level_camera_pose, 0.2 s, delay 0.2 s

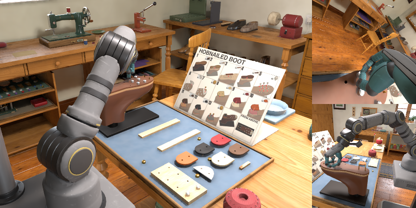R -110 425 1125, 0 100 1, 9 -1 100, 0, tips 15 34 89, 17 42 90, 6 37 59. Base. Camera 609, 0 43 90, 100 1 0
R473606531500600501509499600000t500500500i500500500m500500500 B500500500

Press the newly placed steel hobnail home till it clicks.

R473605531500600501509499600000t501504499i500497499m500501496
